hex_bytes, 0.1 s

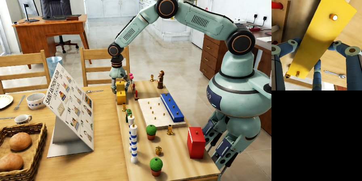R -117 603 1150, -1 100 0, -100 -1 -8, 55, tips 0 -45 146, 24 17 146, -28 18 145. Base. Camera 663, -1 47 88, 100 2 0

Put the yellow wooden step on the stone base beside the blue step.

8097F9781800800800B9E80081A7FD8008008008007EE806800800800
